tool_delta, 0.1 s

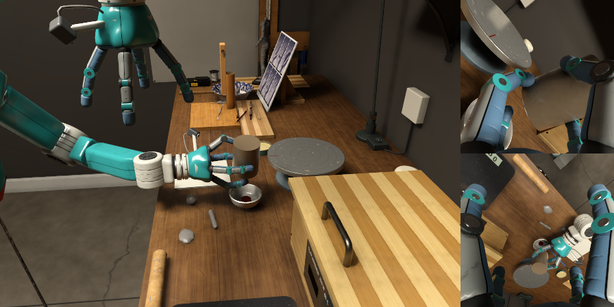R -138 178 494, 0 100 0, -7 0 100, 126, tips 0 -73 123, 72 0 123, 0 72 123, -72 0 123. L 20 423 728, 99 -1 15, -4 -98 18, 81, tips 0 41 123, 14 0 123, 0 -53 123, -58 0 127. Camera 1339, -1 49 87, 100 2 0

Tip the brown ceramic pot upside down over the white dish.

R500500500500500500500 L502502499500500486499t500499500i488500494m500499500r520500501
